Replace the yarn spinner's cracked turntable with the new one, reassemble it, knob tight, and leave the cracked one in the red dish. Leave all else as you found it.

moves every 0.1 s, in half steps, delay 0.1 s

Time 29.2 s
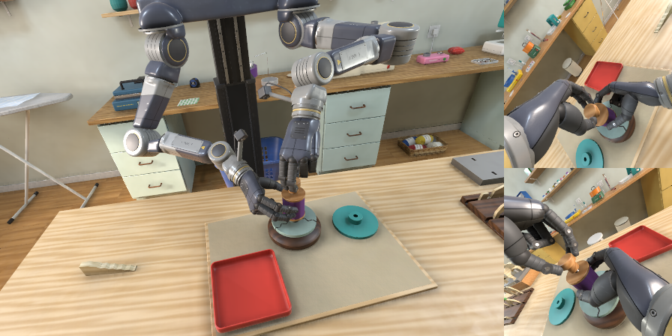C535 R510612368592534482481500402046t516517624i524577625m507578625r490543556l478541551e398598437 L511595368500600500522500598025t515473624i524433625m506433625r490458556l478458551e584543436

L500500500500398500500e439494444
L500500500500390500500
L500500500498390500500e411506440
L500500500498400500500
L500500500500412500500t503485496i499508498m500507497r500499500e422502462
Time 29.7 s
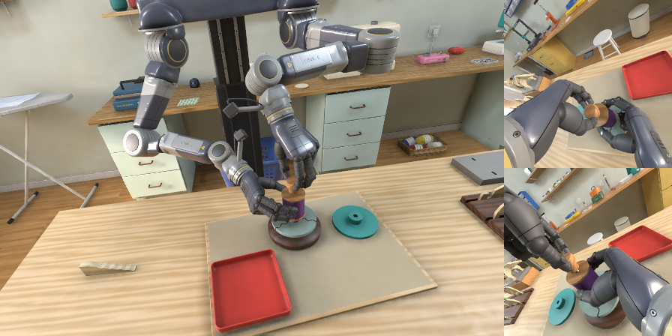C535 R510612368592534482481500402046t516517624i524577625m507578625r490543556l478541551e398598437 L511595368500600500438500579025t515474624i524433625m505434625r490458556l478458551e568543423

L502500502502440500500t501493499i499504499m500503499
L502500502502474500500t500501500i500499500m500499500r500501500
L502500502500502500500t500502500i500498500m500498500r500501500e502494500
L502500502500522500500t500503500i500497500m500497500e514488504
L500498502500548500500t500503500i500496500m500496500
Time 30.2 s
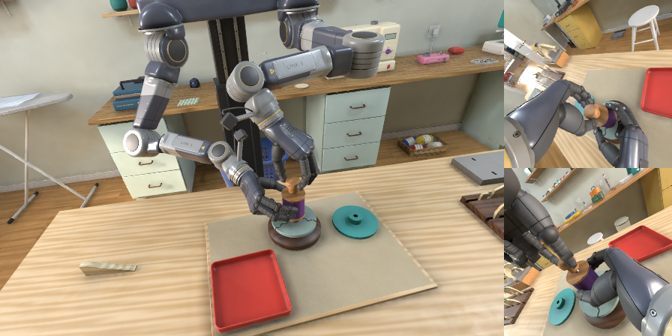C535 R510612368592534482481500402046t516517624i524577625m507578625r490543556l478541551e398598437 L511595368500600500417500556030t515476624i524431625m505432625r490458556l478458551e558543418

L500500502500576500500t500503500i500497500
L502500502500594500500m500497500r500500503l500501501e583488545
L502498502500604500500i500499500r500501504l501502505
L500498502500604500500m501499500r500501507l500502504e583494561
L500500502500600502500l501502504e564490555
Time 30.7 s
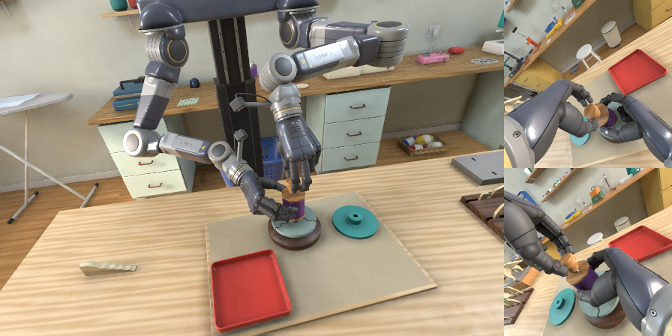C535 R510612368592534482481500402045t516517624i524577625m507578625r490543556l478541551e398598437 L511595368501600501492500600037t515479624i524428625m506427625r490459560l478460554e579540431

Rt503543484 L500498502500592502500r500500504l500501504e547488544
L500498502500582502500l501501504
L500498500500576502500r500500502l500500503
L500498500500576502500r500500502
L500498500500576500500
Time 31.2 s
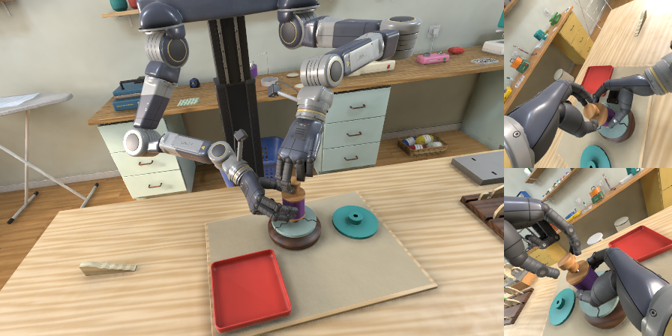C535 R510612368592534482481500402045t516517624i524577625m507578625r490543556l478541551e398598437 L511595368500600501559499580037t515479624i524428625m506427625r490459565l479461559e587540438

L500500500498576500500
L500500502500580500500e475518477
L500500502500586500500
L498498500500592500500
L498500502500600500500e423498438
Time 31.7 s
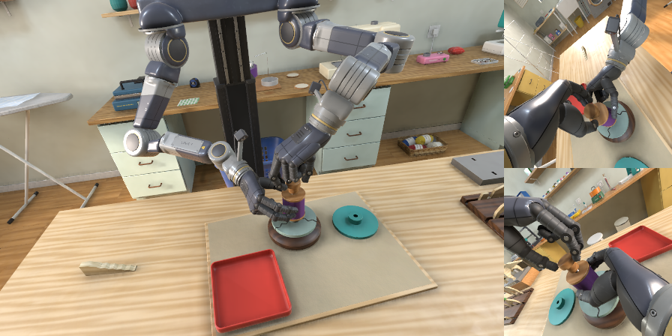C535 R510612368592534482481500402045t516517624i525577625m507578625r490543556l478541551e398598437 L511595368500600500599500516037t515479624i524428625m506427625r490459566l478461559e582547434

L498500502500604500500
L500500502498602500500
L500498502498590500500t500495500i500505500m500505500e400474449
L502498502500562498500
L502498502500536498500t500495500m500505500
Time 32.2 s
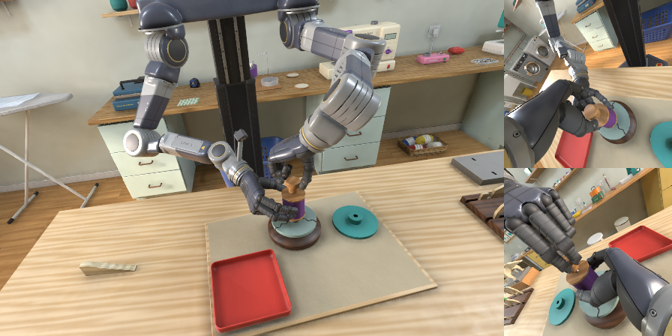C535 R510612368592534482481500402046t516517624i525577625m507578625r490543556l478541551e398598437 L511595368499600500575501433033t515477624i524430625m506430625r490459566l478461559e558544418

Lt500501500i500505500m500505500
L502500502498494498500t500501500m500505500
L502500502498470498500t500497500i499500500m500501500
L504500502500448500500t501490498i499503499m500503498r500500499l501500499e561510524
L504502501500420500500t501484496i499506498m499506497r500500497l501500497
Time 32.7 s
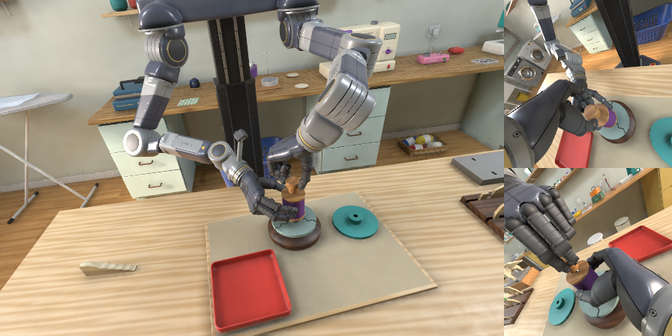C535 R510612368592534482481500402046t516517624i525577625m507578625r490543556l478541551e398598437 L511595368500600500577500437028t515477625i524433626m507433626r490459566l478461559e556543417

L502500500500398500500t502482495i499508497m499509496
L502498502498390502500i499508498r500500497e600516567
L502498502498392502500i499509498m500509497r500500497l501500497
L500498502500402502500e566480555
L500498502500410502500t503484496r500500497e546458538
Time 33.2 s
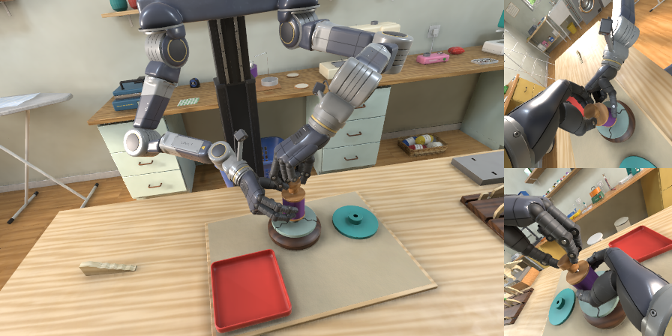C535 R510612368592534482481500402045t516517624i525577625m507578625r490543556l478541551e398598437 L511595368501600500597499525025t514474624i524433625m506434625r490460561l479461555e580547432

L500498502498418502500r500500497l500500498
L499498504498428502500e517444512
L499498504500432500500e500426500
L499500504502432500500r499499498l500499499
L498500504500432500500e478448483
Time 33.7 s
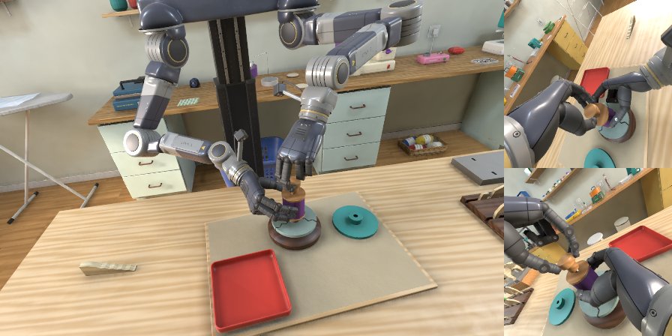C535 R510612368592534482481500402045t516517624i525577625m507578625r490543556l478541551e398598437 L511595368500600500557500582025t514474624i524433625m506434625r491460558l479461553e587532438

L499500504500432500500
L498498502500430500500r500499499l500499499
L498500502500418500500e451490457
L498500502500404500500
L498498502500396498500i498509497r500499499l500499499e419504441
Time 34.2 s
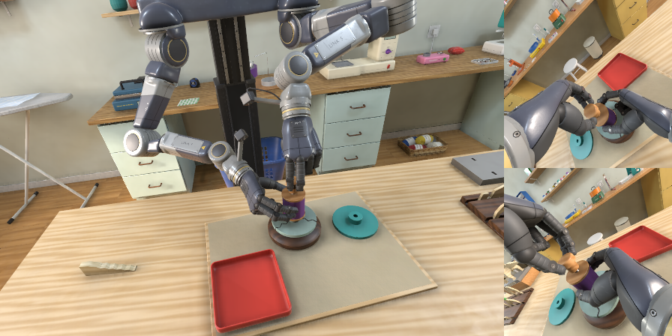C535 R510612368592534482481500402045t516517624i525577625m507578625r490543556l478541551e398598437 L511595368499600500489500599025t514474624i524434625m506434625r490458557l478459551e579524431

L498498502500394498500e407510442
L500498502500402498500
L500498502500416500500t503486497i499507498m500507498e426518464
L500498502500446500500t501495499i500503499m500502499
L500498502502476498500t500501500i500499500m500499500
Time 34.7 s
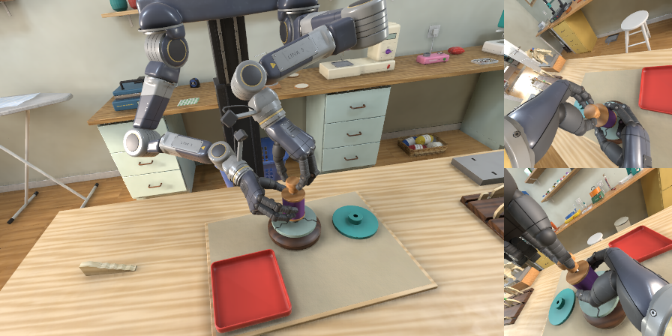C535 R510612368592534482481500402046t516517624i525577625m507578625r490543556l478541551e398598437 L511595368500600499417500556026t514474624i524434625m506434625r490458556l478458550e558526419

Lt500502500i500498500m500498500
Lt501503500i500496500m500497500
L500500502500500500500t501504500i500496500m500496500
hold
L501500504500502500500t501501500i500498500m500497500r500501502l500502504
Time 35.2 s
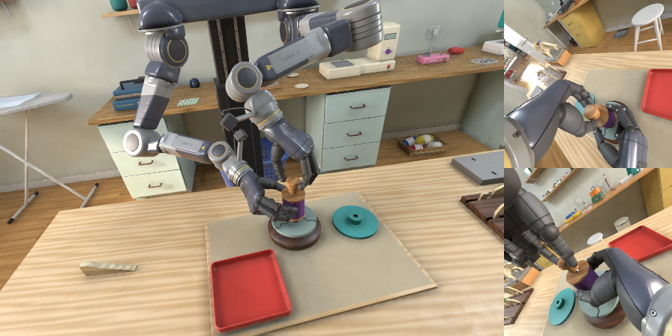C535 R510612368592534482481500402046t516517624i525577625m507578625r490543556l478541551e398598437 L511595368500600500414500551034t514479624i524429625m506430625r490458556l478458550e555527417

L501500504500512500500r500502506l500501503
L500498502500526500500i500499500r500501505l501502506
L500498502500554500500l501501503e544486520
L502500502500580500500r500500502l500500502
L502500502500598500500r500500502l500500502e583482547
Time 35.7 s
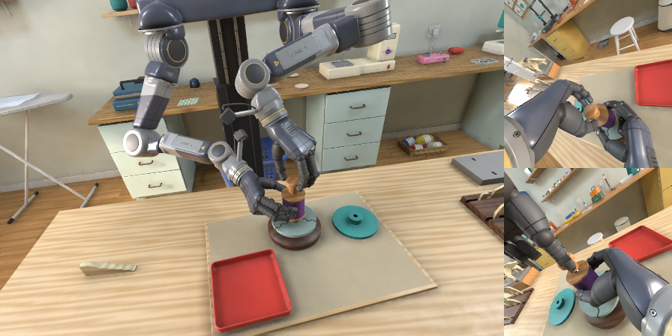C535 R510612368592534482481500402046t516517624i525577625m507578625r490543556l478541551e398598437 L511595368500600500441500580037t515479624i524428625m506427625r490459562l478461556e565525422

L500498502500604502500
L500498502500600500500r500500502e579498557
L500498502500592500500r500500502l500500502e556492548
L500498502500584500500r500500502e543494540
L502498500500574502500
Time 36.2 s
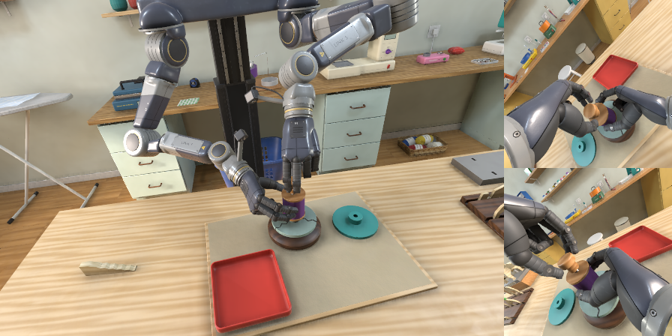C535 R510612368592534482481500402046t516517624i525577625m507578625r490543556l478541551e398598437 L511595368501600500527499596037t515479624i524428625m506427625r490459565l478461559e582522435

L500500500500568502500r500501501l501500501
L500500500500566500500
L500498500500566500500e511548505
Re504500502 L500498502500568500500e501550496
L500500502500570500500
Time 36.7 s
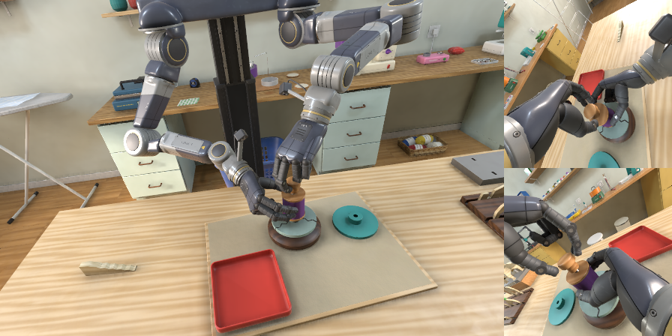C535 R510612368592534482481500402045t516517624i525577625m507578625r490543556l478541551e398597437 L511595368500600500575499567037t515479624i524428625m506427625r490460566l479461560e586530438

L500500502500580500500e475552475
L500500502500590500500
L498498500500598500500e434526445
L498500502500604500500
L498500502498606500500
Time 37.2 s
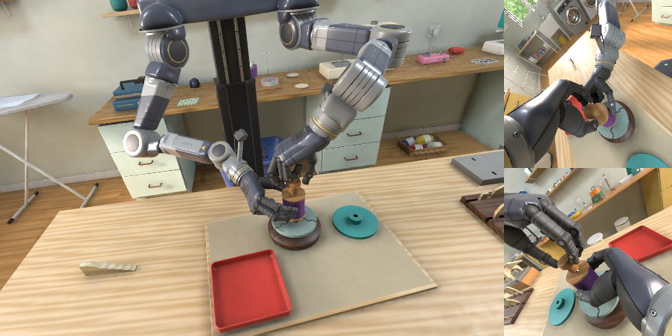C535 R510612368592534482481500402046t516517624i525577625m507578625r490543556l478541551e398598437 L511595368500600500598500480037t515479624i524428625m506427625r490460566l479461560e573543426

L500500502498600500500t500499500m500501500e391488440
L500498502500580498500t500495500i500504500m500505500
L502498502500552498500
L502498502498526498500t500495500i500504500m500505500
L502498502498506498500t500501500i500504500m500505500
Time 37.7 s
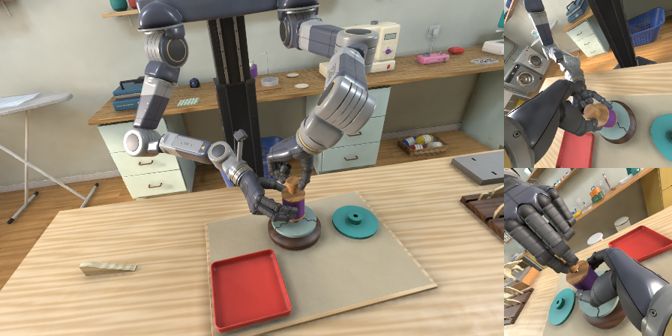C535 R510612368592534482481500402046t517517624i525577625m507578625r490543556l478541551e398598437 L511595368499600500568501427030t515476625i524431625m506432625r490460566l479461560e553541417

L502500502500484498500i500504500m500505500
L502500502500462498500t500498499i499500500m500501499e542504516
L504500502500436500500t501490498i499502499m500503498r500500499l500500499
L504500501498410500500t501484497i499505499m500506497r500500497l500500497e601508549
L502500502498394500500t502482496i499508498m500509497
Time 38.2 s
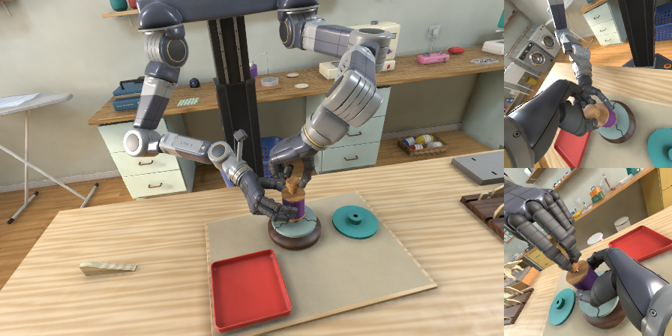C535 R510612368592534482481500402046t517517624i525577625m507578625r490543556l478541551e398598437 L511595368500600500589500455027t514475624i524433625m506433625r490460565l479461559e562542420

L501498504500390502500t502484496r500500497l501500497e596500569
L500498502500396502500i499509498m499510497r500500497l501499498
L500498502500406502500l501499498e553452545
L499498504498414502500r500500497l500500498
L499500504498426500500e510424515
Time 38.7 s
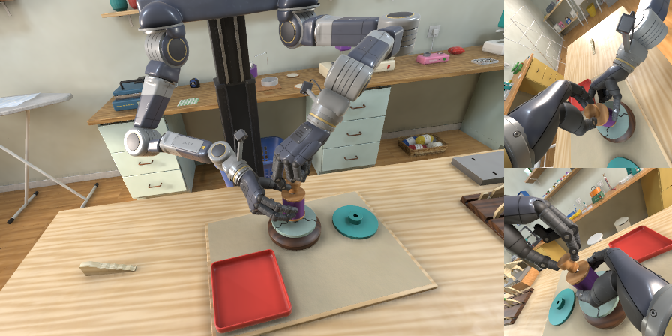C535 R510612368592534482481500402046t516517624i525577625m507578625r490543556l478541551e398598437 L511595368500600501588499547025t514474624i524433625m506434625r490460561l479460555e584537435

L499500504500436500500m500509497r500499497l500500498
L499500504500440500500
L499500504500440500500t503484496l500499498
L499500504500440500500r499499498l500499498e477468487
L498500504500438500500e486510482
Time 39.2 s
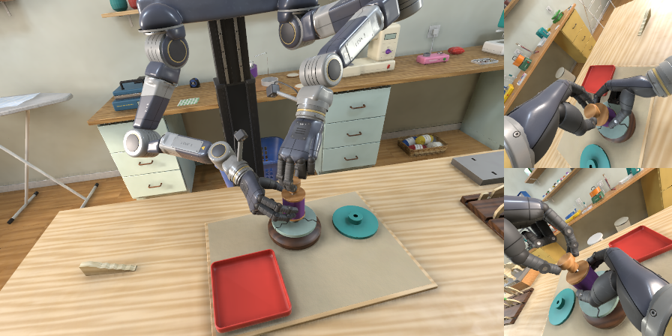C535 R510612368592534482481500402046t516517624i525577625m507578625r490543556l478541551e398598437 L511595368500600500546499589025t514474624i524433625m506434625r491459558l479459552e582516437

L498500502500436500500
L498500502500424500500r500498499l500499499
L498500502500410500500
L498500502500400500500e426504446
L498498502500394498500
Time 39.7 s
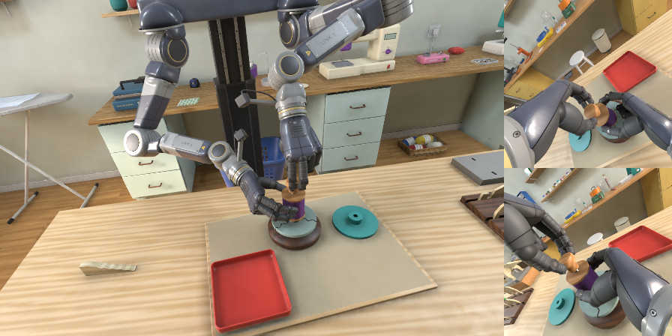C535 R510612368592534482481500402046t516517624i525577625m507578625r490543556l478541551e398598437 L511595368499600500475499597025t515474624i524434625m506434625r490457556l478458551e574518429

L498498502500398498500e414516451
L498498502500410498500m500508497
L500498502500438498500t501492499i499504499m500504499
L500498502500470498500t501500500i500499500m500499500
L500500502500498500500t500501500i500498500m500498500
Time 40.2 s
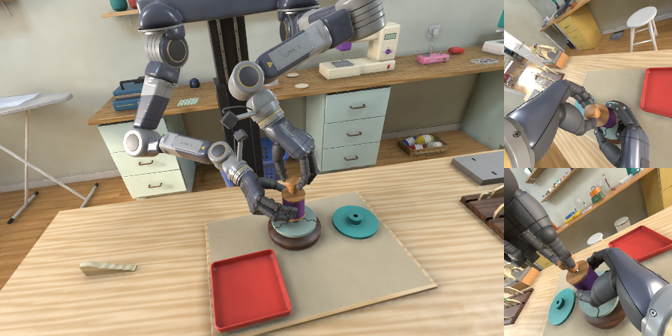C535 R510612368592534482481500402046t517517624i525577625m507578625r490543556l478541551e398598437 L511595368500600500415500553026t514475625i524434625m506434626r490457556l478458551e555522418

L500500502500518500500t501502500i500497500m500497500e511492505
L500500502502546500500t501504500i500496500m500497500
L500500502502574500500t501504500i500496500m500495500r500502502l500501502e557482527
L502498502500592500500r500501504l500501503
L501498504500604500500t500501500r500503505l501502506e584488551
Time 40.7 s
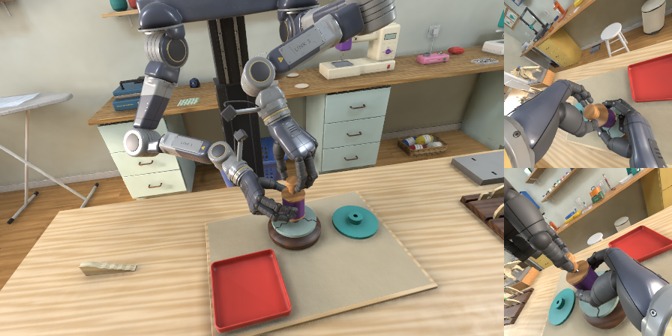C535 R510612368592534482481500402046t516517624i525577625m507578625r490543556l478541551e398598437 L511595368500600501452500588037t515480625i524428625m506428626r490458557l478459552e566518424

L501500504500602500500i499499500r500501506l500501504
L502500502500592500500e564498549
L500500502500584502500r500500504l500500502e543490540
L500498500500574502500r500500502
L500498500500566502500r500500502
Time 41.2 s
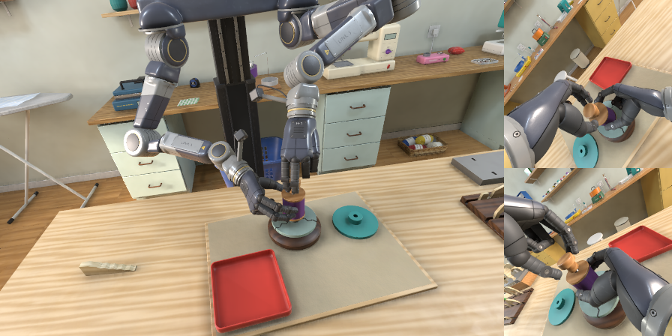C535 R510612368592534482481500402046t516517624i525577625m507578625r490543556l478541551e398598437 L511595368501600501534499594038t515480625i523427625m506427626r490460564l478460557e581517435

L500498500500562502500l501500501
L502498500498562500500r500500501
L502500500498566500500r500500501l500500501e518590504
L500500502500570500500l500501501
L500500502500574500500
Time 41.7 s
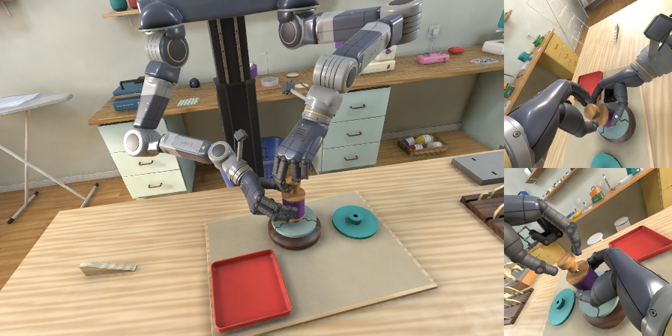C535 R510612368592534482481500402046t516517624i525577625m507578625r490543556l478541551e398598437 L511595368500600500578500562038t515480625i523427625m506427626r490460566l478460559e586530438

L498500502498584500500
L498500502498592498500e446530451
L500500500500600498500
L500500500500606500500e406498431
L500500502500604500500
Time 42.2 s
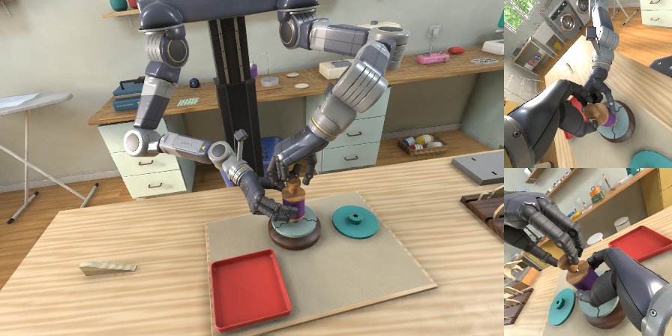C535 R510612368592534482481500402046t517517624i525577625m507578625r490543556l478541551e398598437 L511595368499600500596501472038t515480625i523427625m506427626r490460566l478461559e570543425

L500498502498594498500t500495500i500504500m501505500
L499498504500568498500t500494500i500505500m501506500
L502498502500542498500t500494500i500505500m500506500
L502498502498520498500t500500499i500505500m500506500
L502498502498506498500t500501500i500505500m500501500
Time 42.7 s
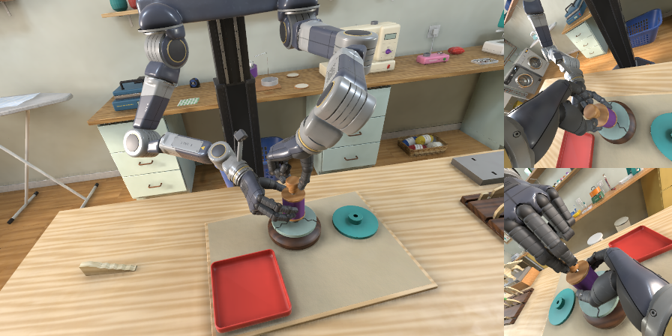C535 R510612368592534482481500402046t516517624i525577625m507578625r490543556l478541551e398598437 L511595368499600501567501426029t515476625i523432626m506432626r490460566l478461559e553541416

Lt500494499i500502500m500502499
Lt501486498i500503499m500505498r500500498l500500498
Lt501483496i499507498m499508497r500500497l501500497
L500500502500498500500i499508497
L500500502500492500500t501484496i499509497m500510496r500500497l501499497
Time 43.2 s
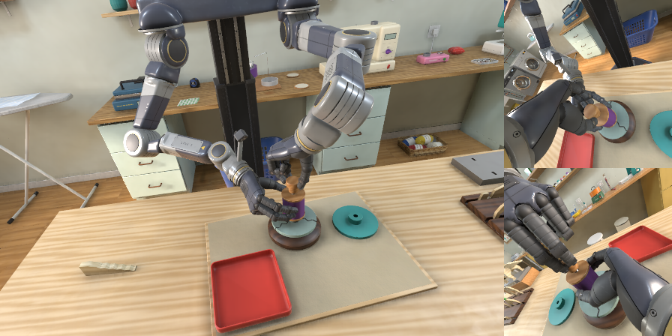C535 R510612368592534482481500402046t516517624i525577625m507578625r490543556l478541551e398598437 L511594368500600500567500425026t515474624i524433626m506433626r490460564l479461557e552541416

L500500502500474500500r500500497e529498510
L500500502500452500500l500499498
L502500502498426500500t502483496i498509498r500500497l500500498
L502500502498404500500t502482495m499510497l500500498e603518558
L502500502500392502500r500499497l500499498e600508565
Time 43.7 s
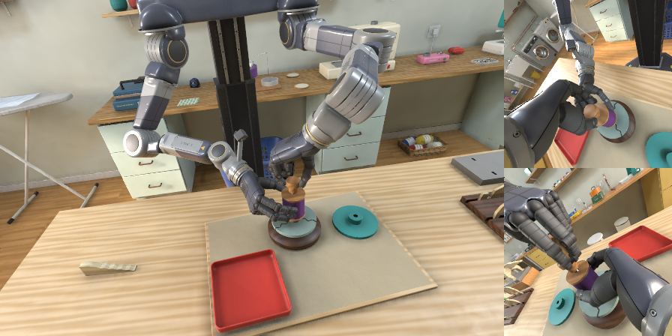C535 R510612368592534482481500402046t516517624i525577625m507578625r490543556l478541551e398598437 L511595368501600500596499472025t515474624i524434625m507434625r490460559l479460553e570543424

L502500502500392502500l500499498
L502500502500402502500e564474553
L500500502500410500500m500510496r499499498l500499499e546444538
L500500502498418500500e523428523
L500500502498430500500
